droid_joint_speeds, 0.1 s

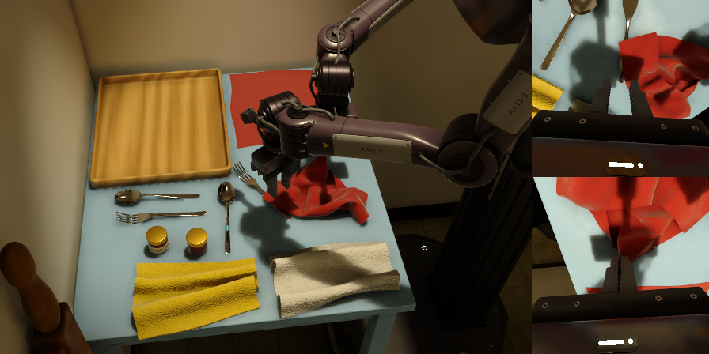R joints -7 19 -33 95 -46 -73 -9, 300 -94 71, 0 0 -100, 100 0 0, 2. L joints 13 1 -32 70 -40 -79 13, 422 12 87, -1 0 -100, -84 -54 0, 26. Torso joints 944. Base. Camera 548 810 1039, -8 -65 -75, -99 12 0

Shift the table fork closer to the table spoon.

[-0.03, 0.06, -0.10, 0.04, 0.08, 0.02, 0.03, 0.97, 0.32, -0.20, -0.33, -0.57, 0.43, 0.20, 0.09, 0.76, 0.000, 0.000, 0.000, 0.00]
